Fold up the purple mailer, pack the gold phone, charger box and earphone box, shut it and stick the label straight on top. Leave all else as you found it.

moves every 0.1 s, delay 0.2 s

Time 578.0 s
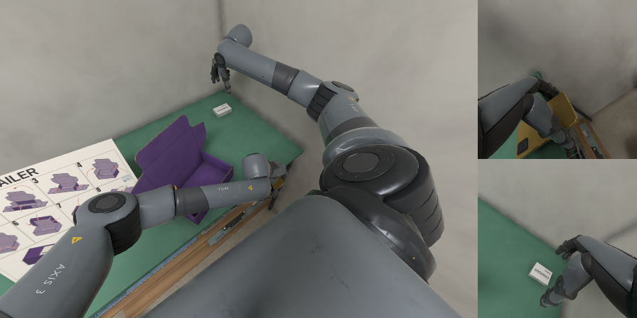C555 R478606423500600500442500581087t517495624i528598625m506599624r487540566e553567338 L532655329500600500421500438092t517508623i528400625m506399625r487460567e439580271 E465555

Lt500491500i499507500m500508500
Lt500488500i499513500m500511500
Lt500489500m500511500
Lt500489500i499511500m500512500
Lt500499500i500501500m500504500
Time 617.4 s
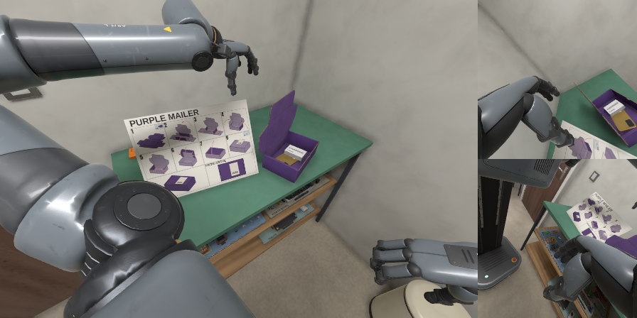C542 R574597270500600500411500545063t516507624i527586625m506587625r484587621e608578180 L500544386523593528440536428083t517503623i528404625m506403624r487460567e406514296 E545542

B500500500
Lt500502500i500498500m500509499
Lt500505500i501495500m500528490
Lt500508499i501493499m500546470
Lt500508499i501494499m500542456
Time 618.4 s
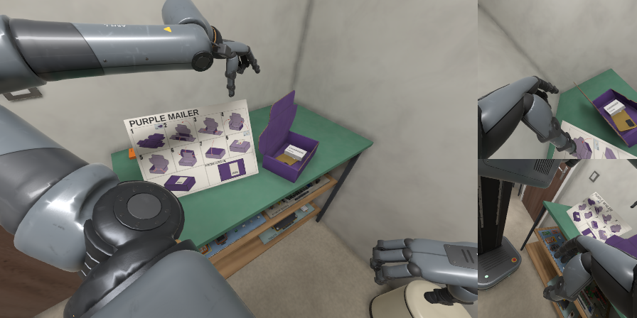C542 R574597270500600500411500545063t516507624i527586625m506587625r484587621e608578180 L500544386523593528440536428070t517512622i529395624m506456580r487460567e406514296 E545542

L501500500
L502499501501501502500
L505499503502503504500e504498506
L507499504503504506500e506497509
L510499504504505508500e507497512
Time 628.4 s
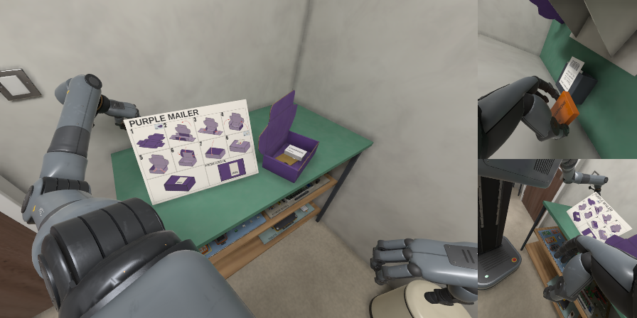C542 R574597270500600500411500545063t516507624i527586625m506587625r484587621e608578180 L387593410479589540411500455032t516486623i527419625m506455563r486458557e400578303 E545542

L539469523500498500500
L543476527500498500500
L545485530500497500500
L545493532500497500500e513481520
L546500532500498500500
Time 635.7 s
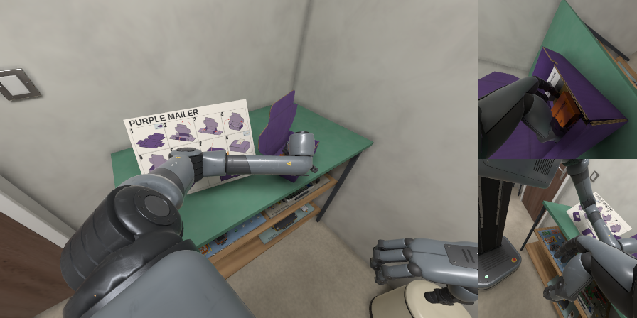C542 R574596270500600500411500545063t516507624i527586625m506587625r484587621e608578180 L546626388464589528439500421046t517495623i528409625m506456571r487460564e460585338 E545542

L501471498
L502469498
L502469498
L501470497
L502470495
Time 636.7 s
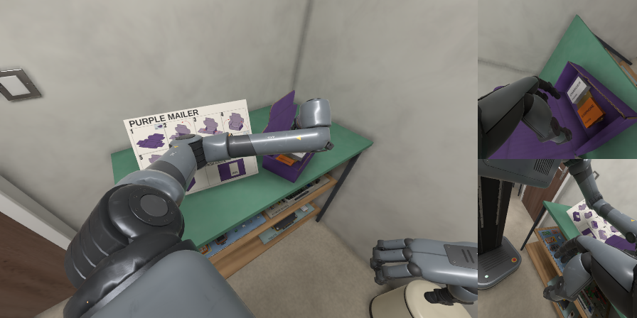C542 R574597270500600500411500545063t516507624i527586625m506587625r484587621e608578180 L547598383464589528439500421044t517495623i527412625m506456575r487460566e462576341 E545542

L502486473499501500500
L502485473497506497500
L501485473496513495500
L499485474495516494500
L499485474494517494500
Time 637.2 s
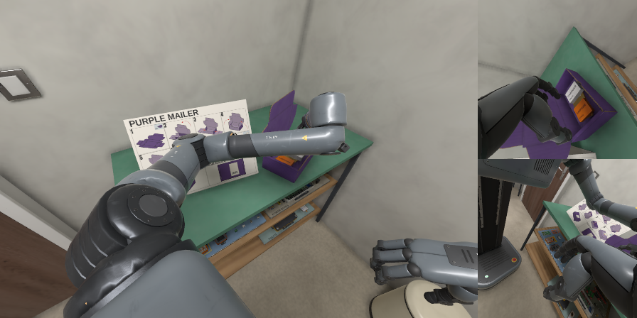C542 R574597270500600500411500545063t516507624i527586625m506587625r484587621e608578180 L548590369467590528436500423044t517495623i527412625m506456575r487460566e464576341 E545542

L500486474494517494500
L501486474494517494500
L501485474494516493500
L501485474494516493500e489503498
L500486475494517494500
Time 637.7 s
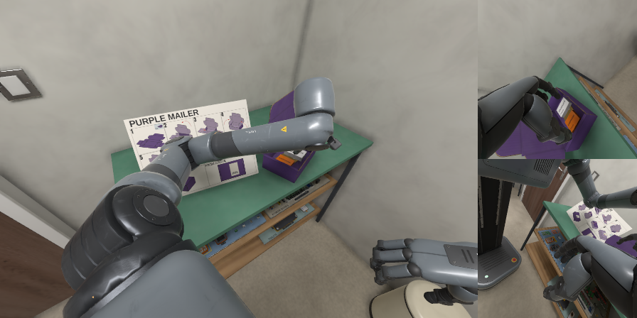C542 R574597270500600500411500545063t516507624i527586625m506587625r484587621e608578180 L549582355486595527416502446044t517495623i527412625m506456575r487460566e456578340 E545542

L500486475494517494500
L500485474494517494500
L501485474494517493500
L501485474494516493500
L501486475494516494500
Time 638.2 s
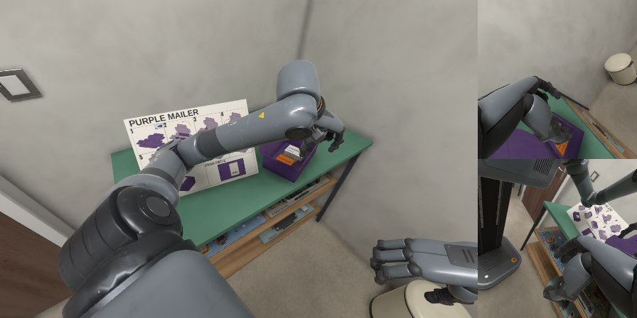C542 R574596270500600500411500545063t516507624i527586625m506587625r484587621e608578180 L550574341505598518404509474044t517495623i527412625m506456575r487460566e452581339 E545542

L501487478494517494500
L500489481495517494500
L500492486495517493500
L500495490494516494500
L500497495496510496500
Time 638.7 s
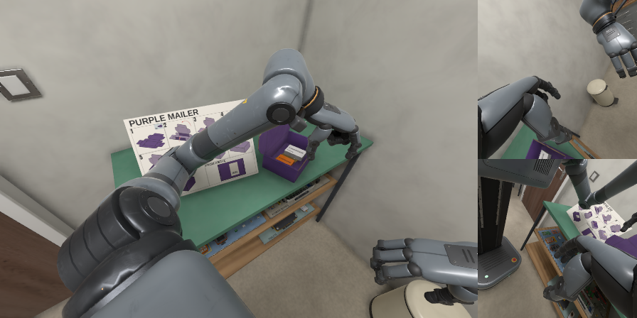C542 R574596270500600500411500545063t516507624i527586625m506587625r484587621e608578180 L551566328520598504402520503044t517495623i527412625m506456575r487460566e453585337 E545542

L500499499
hold
hold
hold
hold
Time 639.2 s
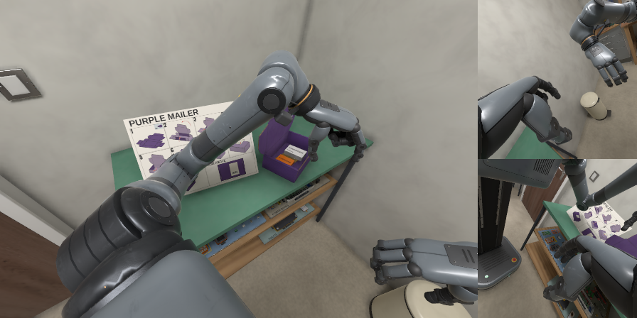C542 R574596270500600500411500545063t516507624i527586625m506587625r484587621e608578180 L551565325526596496405526517044t517495623i527412625m506456575r487460566e454589335 E545542

B500500498
B502500490
B504500479
B507500467
R502501499 B509500457
L502500499 B511499448
L502500499 B512499440
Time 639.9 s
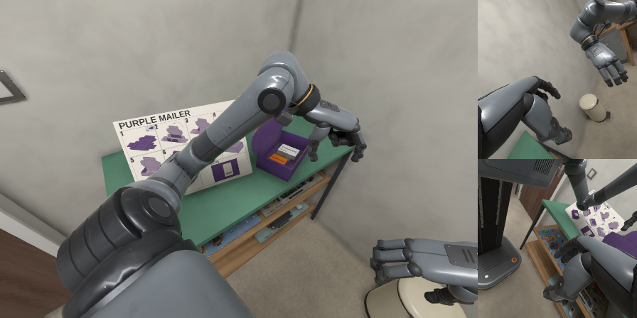C542 R574596270500600500411500545063t516507624i527586625m506587625r484587621e608578180 L551565325526596496405527517044t517495623i527412625m506456575r487460566e454589335 E545542

B513499434
B514499429
B516499424
B517499421
R501500499 B517499419
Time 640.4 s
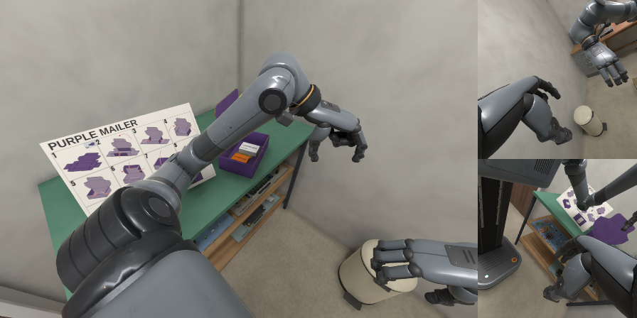C542 R574597270500600500411500545063t516507624i527586625m506587625r484587621e608578180 L551565325526596496405526517044t517495623i527412625m506456575r487460566e454589335 E545542

L501500499 B517499419
B516499420
B516499423
B515499427
B514499433
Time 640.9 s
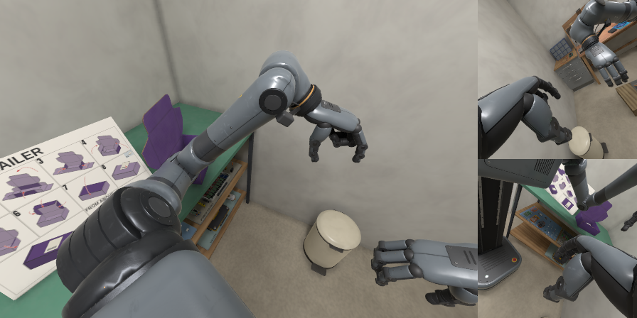C542 R574597270500600500411500545063t516507624i527586625m506587625r484587621e608578179 L551565325526597496405526517044t517495623i527412625m506456575r487460566e454589335 E545542

L499500500 B512499441
R499499500 B511499449
L498499500 B509499459
B507499468
R499500501 L499500501 B504499479
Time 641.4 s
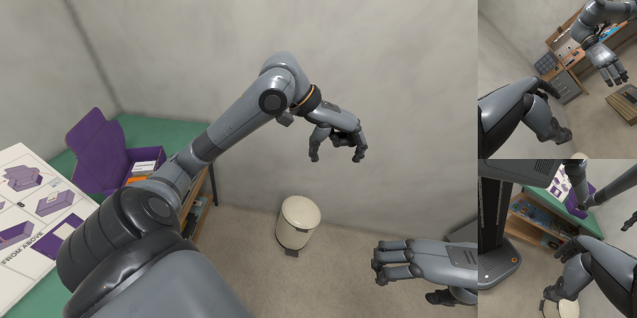C542 R574597270500600500411500545063t516507624i527586625m506587625r484587621e608578180 L551565325526597496405526517044t517495623i527412625m506456575r487460566e454589335 E545542

B502499489
L498500500 B504499499
B512500507
B523500515
B535500523
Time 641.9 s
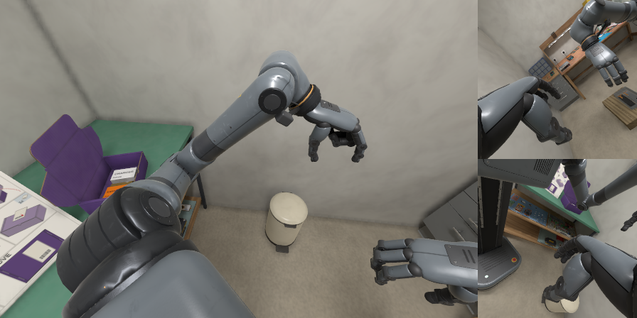C542 R574596270500600500411500545063t516507624i527586625m506587625r484587621e608578180 L551565325526596496405526517044t517495623i527412625m506456575r487460566e454589335 E545542

R503502504 L503502504 B545501529
B554501534
B560502537
R499500501 L499501502 B564502539
B566503541
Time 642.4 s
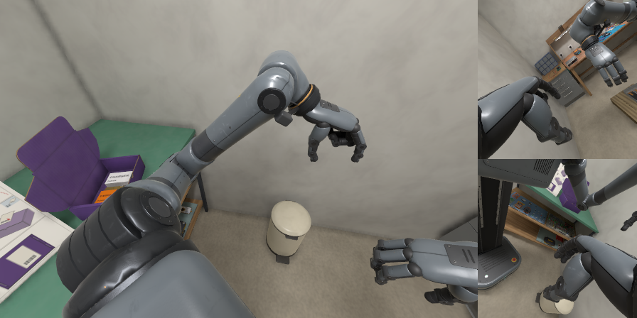C542 R574596271500600500411500545063t516507624i527586625m506587625r484587621e608578180 L551565325526596496405526517044t517495623i527412625m506456575r487460566e454589335 E545542

B566503539
B564503537
B559502533
B553502529
B544502525
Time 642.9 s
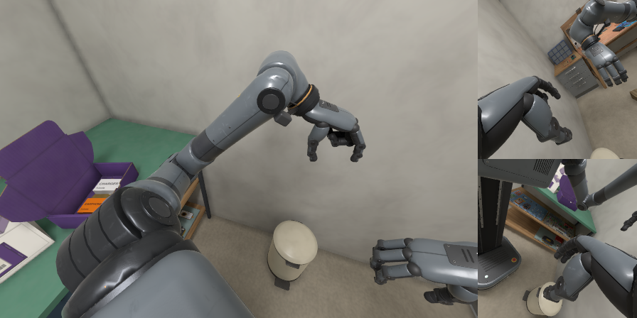C542 R574597270500600500411500545063t516507624i527586625m506587625r484587621e608578180 L551565325526597496405526517044t517495623i527412625m506456575r487460566e453589335 E545542

B534501520
B523501511
L499498496 B512501504
R499499497 B503501502
B500501505
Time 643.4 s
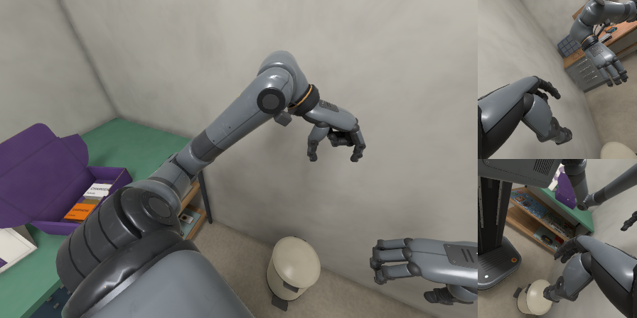C542 R574597270500600500411500545063t516507624i527586625m506587625r484587621e608578179 L551565325526597496405526517044t517495623i527412625m506456575r487460566e453589334 E545542

L498499499 B500501512
B501501519
B502501525
B503501530
L499499500 B503501535
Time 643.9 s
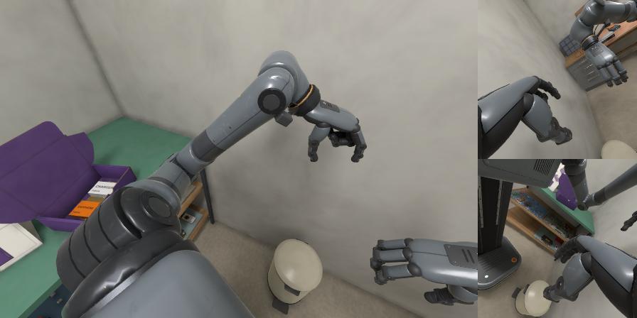C542 R574597271500600500411500545063t516507624i527586625m506587625r484587621e608578180 L551565325526596496405526517044t517495623i527412625m506456575r487460566e454589335 E545542

B503501540
R499500501 L499500500 B503501545
B503501549
B504501554
B505501558
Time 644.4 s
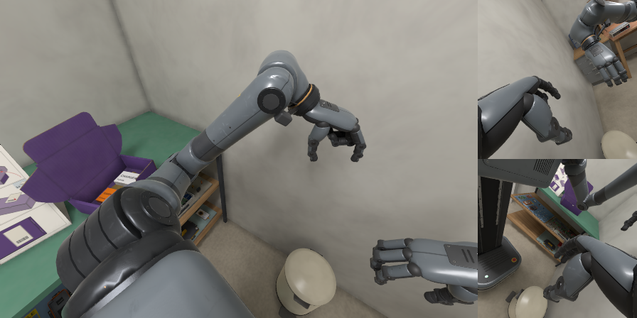C542 R574597271500600500411500545063t516507624i527586625m506587625r484587621e608578180 L551565325526596496405526517044t517495623i527412625m506456575r487460566e454589335 E545542

B505501563
L499500501 B505501566
B505501570
R499499500 B505501573
B505501576
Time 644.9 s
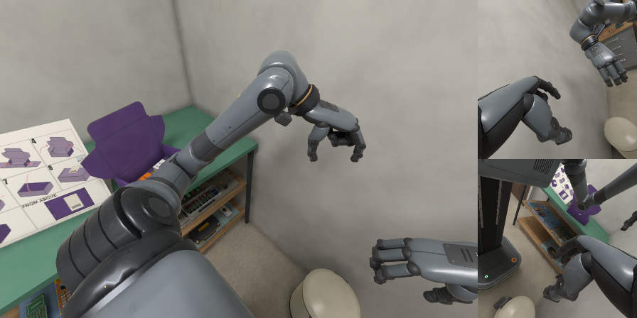C542 R574597271500600500411500545063t516507624i527586625m506587625r484587621e608578180 L551565325526596496405526517044t517495623i527412625m506456575r487460566e453589335 E545542

B506501579
B506501581
B506502582
B506502584
B506502585
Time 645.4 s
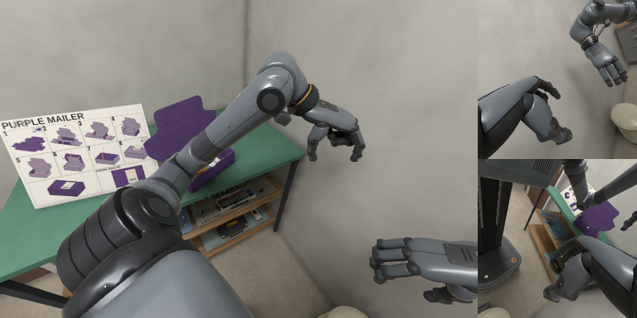C542 R574596271500600500411500545063t516507624i527586625m506587625r484587621e608578180 L550565325526596496405526517044t517495623i527412625m506456575r487460566e453589335 E545542

B506502586
B506502586
B506502587
B506502585
B506502585
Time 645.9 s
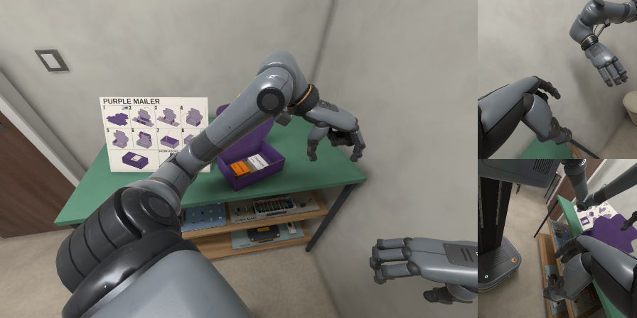C542 R574596271500600500411500545063t516507624i527586625m506587625r484587621e608578180 L550565325526596496405526517044t517495623i527412625m506456575r487460566e453589335 E545542

B505502584
B505502583
B505502581
B505502579
B505502575
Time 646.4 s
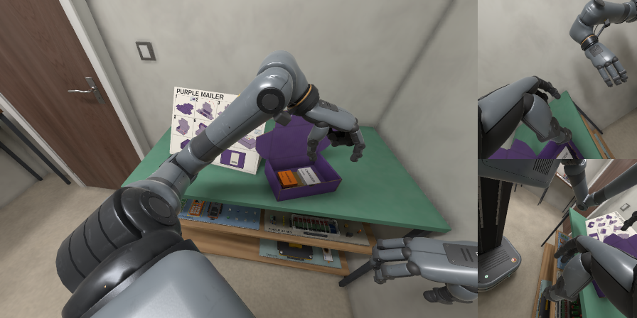C542 R574596271500600500411500545063t516507624i527586625m506587625r484587621e608578180 L550565325526596496405526517044t517495623i527412625m506456575r487460566e453589335 E545542

B505502573
B504502570
B503503566
B503503563
B503503559
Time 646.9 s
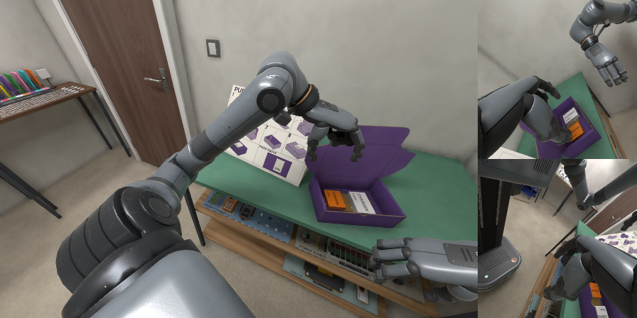C542 R574597271500600500411500545063t516507624i527586625m506587625r484587621e608578180 L550565325526596496405526517044t517495623i527412625m506456575r487460566e453589335 E545542

B503503554
B502503549
B502503545
R500500499 B502503541
L500500499 B501503536
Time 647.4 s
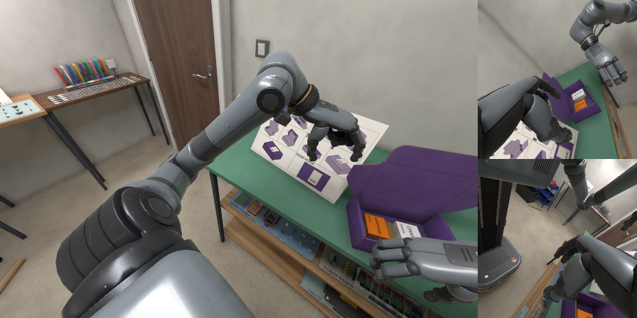C542 R574596271500600500411500545063t516507624i527586625m506587625r484587621e608578180 L551565325526596496405526517044t517495623i527412625m506456575r487460566e454589335 E545542

B501503530
L501500499 B501503524
L501499499 B501503519
R500500499 B500503512
B500503508
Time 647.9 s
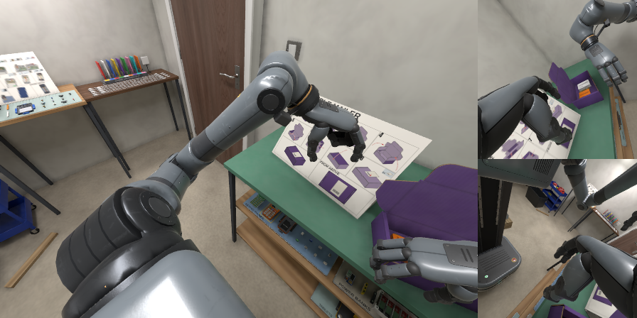C542 R574597271500600500411500545063t516507624i527586625m506587625r484587621e608578180 L551565325526596496405526517044t517495623i527412625m506456575r487460566e454589335 E545542

L500500499
hold
R501500500
hold
hold
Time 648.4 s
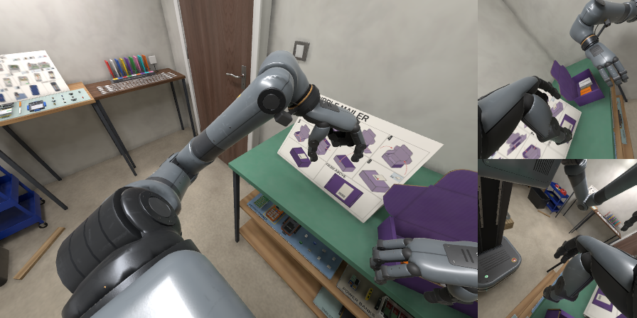C542 R574597271500600500411500545063t516507624i527586625m506587625r484587621e608578180 L551565325526596496405526517044t517495623i527412625m506456575r487460566e454589335 E545542

hold
B500500500 E493500
E472501
E440503
E406504
E378506
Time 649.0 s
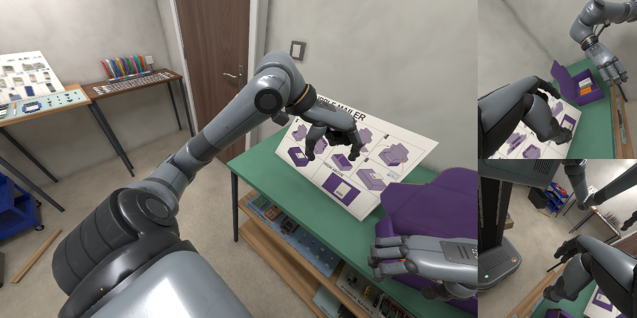C542 R573597273500600500409500542063t516507624i527586625m506587625r484587621e609578184 L548565327526596497404526514044t517495623i527412625m506456575r487460566e450589333 E543542

E362507
E359507
E369506
E392505
E426504
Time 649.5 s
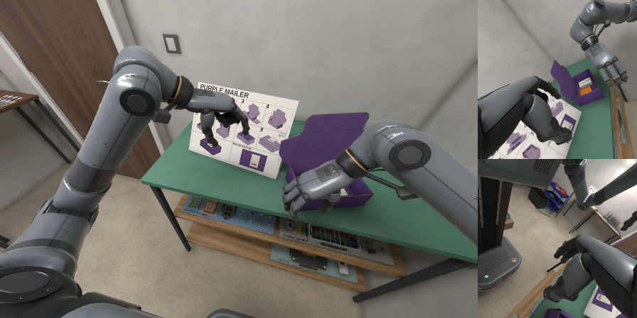C544 R533596309500600500402500483063t516507624i527586625m506587625r484587621e614577257 L481564339523596512414526456044t517495623i527412625m506456575r487460566e398588288 E508544

hold
hold
hold
hold
hold
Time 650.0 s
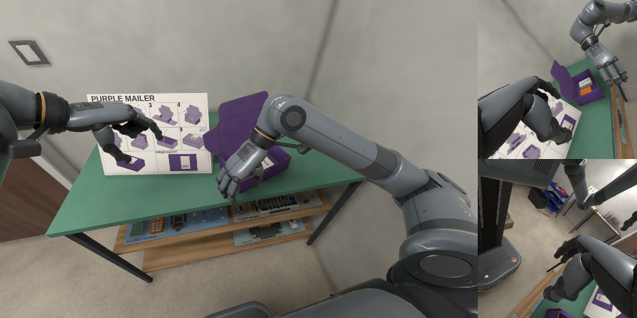C545 R499595317500600500416500446063t516507624i527586625m506587625r484587621e594577300 L440564325517596520438526426044t517495623i527412625m506456575r487460566e382588246 E485545

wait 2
Li500499500m500500501
Lt500504501i500495501m500499512r500501505
Lt500510500i501489500m500486534r500498526
Lt500515499i502484499m500463546r498471550
Lt500514498i501489499m500442537r496443549
Li501492498m500456519r495441530
Lm500474503r496457506
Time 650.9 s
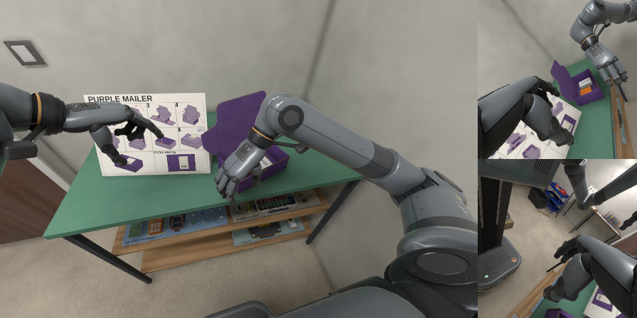C545 R498595317500600500416500446063t516507624i527586625m506587625r484587621e594577301 L439564324516596520438526426064t517504624i528402625m506445607r487458592e382588245 E485545

Lm500487499r498483498
Lr499491498
R503501510501501504500t500494500i501506500m500506500r499506500 L508496508499496500500t500489501i500504500m500505499r500505499
R508503528501504511500t500489500i501511500m500511500r499511500 L522489523496489501500t500483502i499510501m500511500r501512500
R513504542502506516500 L533484534495484501500t500483501i499510500m500512500
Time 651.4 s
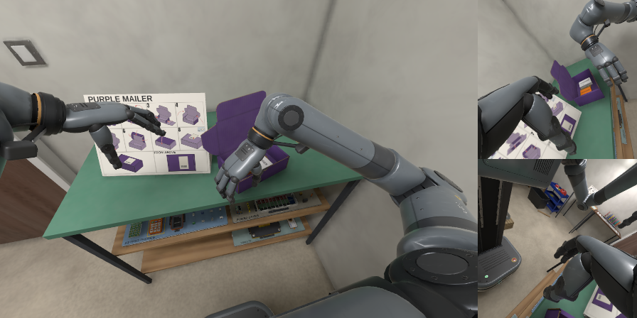C545 R498595317500600500416500446063t516507624i527586625m506587625r484587621e594577301 L439564324516596521438526426096t517513622i529397624m506395625r482396621e382588245 E485545

R516505547502506518500 L538483538495482501500t500487500i499507499m500511500r501512500
R516505547503506519500 L538484537495482501500t500488500i499506499m500512500r501512500
R514505545503506518500 L536485536495482501500t500488500i499509499m500512500r501512500
R513505544503506518500 L535490536495482501500t500488500i499510500m500512500r501512500
R514505545503506518500 L537495537495482501500t500490500i499511500m500512500r501512500
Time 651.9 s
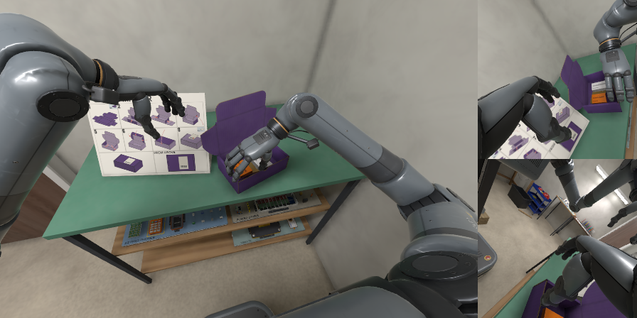C545 R503597338473596505414478453085t516496623i528597625m506598625r483598621e597583293 L455557340510598515460518410065t517492623i528410625m506411625r484412621e387573267 E485545

R515506543503507518500 L538499538495481501500t500491500i499512500m500512500r501512500
R514505538503507517500 L539501538496482501500t500493500i499512500m500507500r500505500
R512503530503506517500 L538501538496482501500t500498500i499506500m500505500r500505500
R510501522503506518500 L537500537496482501500t500497500i499506500m500504500
R507500513502505514500 L535500535495482501500i500502499m500502499
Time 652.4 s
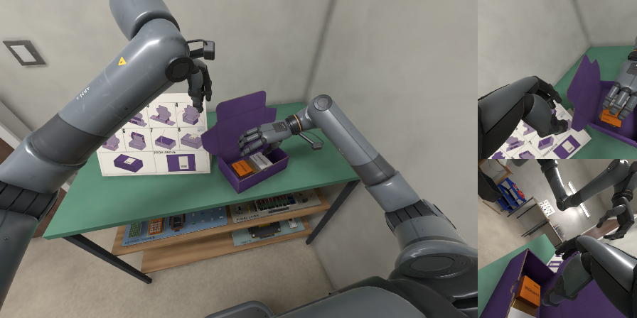C545 R510599361444582514421452461085t516496623i528597625m506598625r483598621e593592291 L474555360505600507491507401032t517477624i526427625m506429625r485430621e408558287 E485545

L533501532495482501500t501494499i500505499m500503499
R501499500501501501500 L527500526495482501500t500499500i500501500m500501500e551468506
L518500519496482501500t500497499i500503500m500501500e543467501
R499500499500500500500 L510499511497486500500t500502500i500499500m500500501e531477498
L504499505499493500500
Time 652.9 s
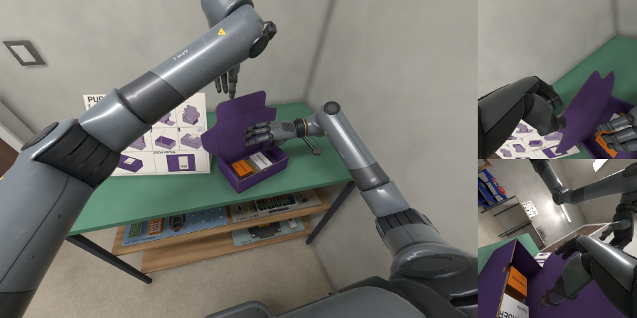C545 R513599368430569521429439464085t516496623i528597625m506598625r483598621e590597288 L491555378502600497524496403022t517472623i525433624m506433624r486432621e437543296 E485545

R499500500
hold
hold
hold
hold
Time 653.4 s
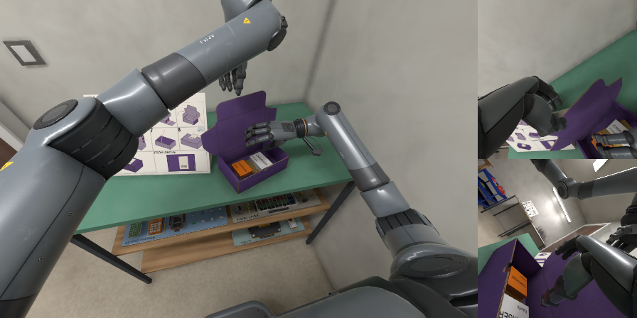C545 R513599368430569521429439464085t516496623i528597625m506598625r483598621e590597289 L494555381502600494536494407024t517474623i525432624m506433625r486432621e445537296 E485545

L501500499
hold
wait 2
R500509500 L501507500e496498500
R501518500 L502513501e495499500
R501522501 L502516502e496502500
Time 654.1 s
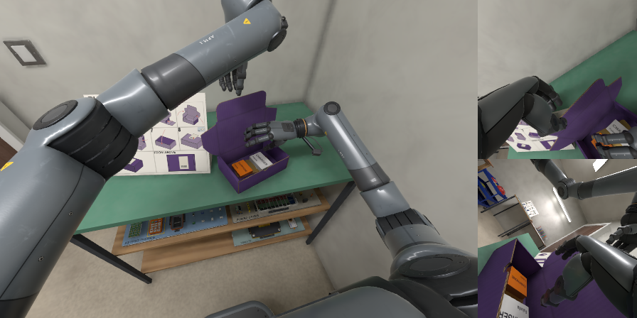C545 R513599368430569521429439464085t516496623i528597625m506598625r483598621e590597289 L494555381502600494536494407025t517474623i525432624m506433625r486432621e445537296 E485545

R500522501 L502516502e497507500
R500520500 L502516501500501500500
R501517500 L502515500t500498500i500501500m500504499r500503500
R501512500 L502509500t500496500i500504500m500506499r500505500
R500508500 Lm500506500
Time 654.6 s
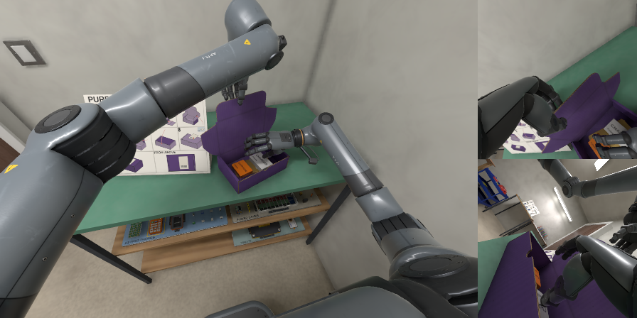C545 R514610369430569521429439464085t516496623i528597625m506598625r483598621e588600287 L496564381502600494535494407024t517474623i525432624m506433625r486432621e444539296 E485545

R500506500t501499500 Lt500497500m500505500r500505500
Rt502498500 Lt500497500i500504500m500504500r500505500
R499505501t503497500 Lm500505500r500505500
Rt504496500 Lt499497500i500504500m500505500r500505500
Rt504495499 Lt499497500i500504500m500505500r500505500
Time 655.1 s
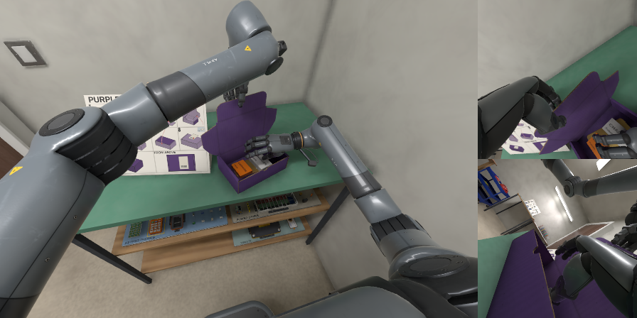C545 R514613369431569521429440464082t514499624i528597625m506598625r483598621e587601287 L496566382502600494535494407013t517469623i525437624m506441624r486440621e443540297 E485545

Rt505494499 Lt500497500i500504500m500505500r500505500
Rt505493499 L498501502t500496500i500504500m500505500r500505500
Rt506493499 L498501503t500496500i500504500
Rt506492499 Lt500496500i500504500
Lt500501500i500505500
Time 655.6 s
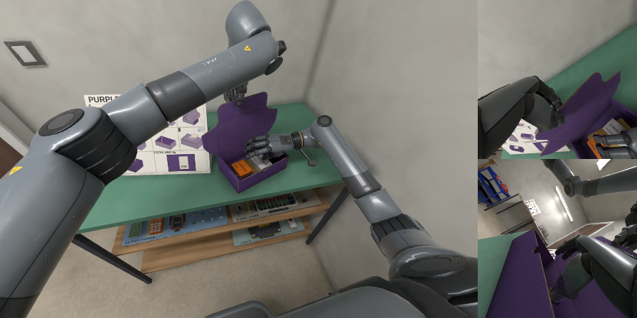C545 R514613369431569522429440464082t515499624i528597625m506598625r483598621e587601287 L496566382502600494535494407003t517465623i524443624m506448625r487447621e443540297 E485545

Lt500499500i500502500r500502500
Rt506492498 Lt501487495i500506497m500505497r500504500
Rt506491498 Lt503473489i499512494m500508496
Lt505466483i499517491m500510494
Rt507491498 Lt505469484m500510494
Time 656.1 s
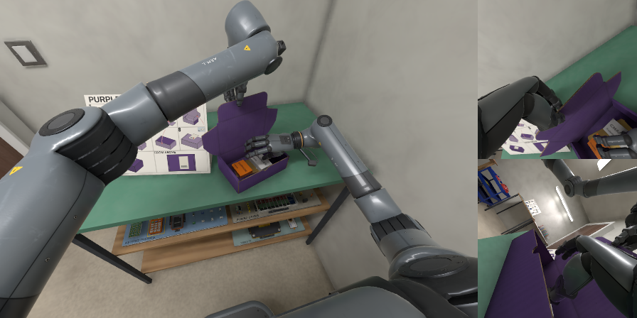C545 R514612369431569522429440464083t516498624i528597625m506598625r483598621e588601287 L496566382502600494535494407000t517463623i524446624m506449625r487450621e444540297 E485545

R500506500t507490498 Li499518492m500511494
Lt504470485r500506497
hold
hold
R500507501498501501500t507490498
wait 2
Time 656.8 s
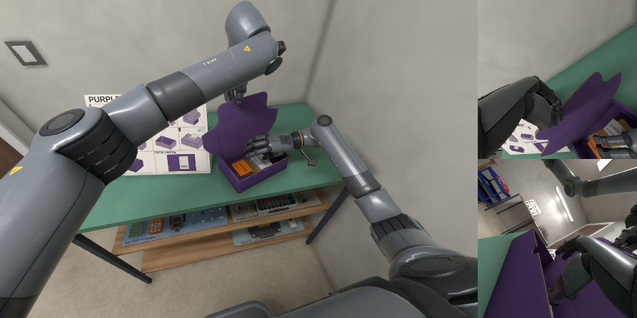C545 R514612369431569522429440463084t516497624i528597625m506598625r483598621e588601287 L496566382502600495535494407000t517461623i524446624m506449625r487453621e444540297 E485545

Rt506489498
L501500500504500502500
L502501498510500504500
R501506500 L503501496515500506500
Rt507488497 L503501495517500506500
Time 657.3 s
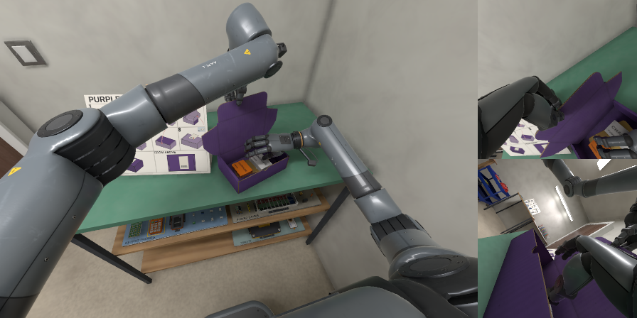C545 R514612369431569522428440464084t517497624i528597625m506598625r483598621e588601287 L496566382500600499535499406000t517461623i524446624m506449625r487453621e442541297 E485545

L504502495516500506500
L504503494515500506500
Rt506488497 L505504494514500506500
L505505494514499505500e493503500
Rt506488497 L505506494514499505500e493502500
